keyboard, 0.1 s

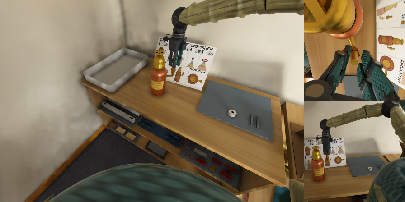R 135 413 679, 0 100 0, 75 0 66, 24. Camera 657, 0 74 67, 100 0 0

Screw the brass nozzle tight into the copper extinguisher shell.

> q12
